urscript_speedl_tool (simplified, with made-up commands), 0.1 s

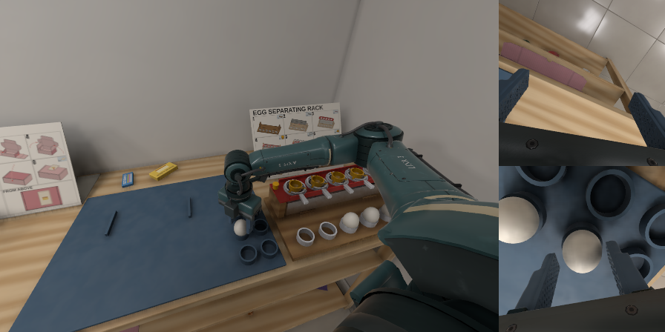R -26 452 340, 0 100 0, 84 0 -55, 52. L -553 303 -84, 0 100 0, -86 0 -51, 110. Base. Head -31 35. Camera 511, 0 58 81, 100 0 0

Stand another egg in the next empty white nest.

right: speedl(in_tool([-0.001, 0.000, 0.043, 0.00, 0.00, 0.00]), a=5)
right: rq_move(133)
left: speedl(in_tool([0.000, 0.000, 0.000, 0.00, 0.00, 0.00]), a=5)
left: rq_move(0)
set_base([0.000, 0.000, 0.00])
set_head([0.00, 0.00])
